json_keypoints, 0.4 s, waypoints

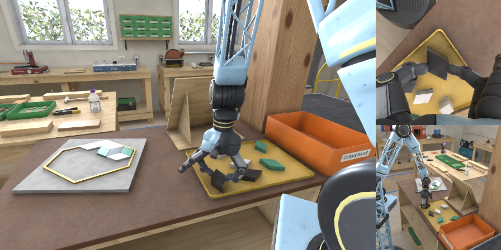R 349 -320 914, 0 0 -100, 100 3 0, 38, tips 0 -33 158, 30 121 160, 0 29 160, -30 120 161. Base. Camera 197 210 1329, 41 -82 -39, -89 -45 1
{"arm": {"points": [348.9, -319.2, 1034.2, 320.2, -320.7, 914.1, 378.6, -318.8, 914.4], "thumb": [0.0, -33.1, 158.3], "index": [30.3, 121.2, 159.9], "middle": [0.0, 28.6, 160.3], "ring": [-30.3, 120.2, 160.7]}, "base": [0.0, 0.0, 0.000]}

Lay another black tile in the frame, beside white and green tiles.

{"arm": {"points": [350.7, -318.3, 1038.2, 329.3, -319.6, 918.2, 373.1, -318.1, 918.3], "thumb": [0.0, -31.8, 158.2], "index": [30.3, 114.2, 165.9], "middle": [0.0, 25.0, 158.8], "ring": [-30.3, 111.1, 167.4]}, "base": [0.4, 0.0, 0.000]}
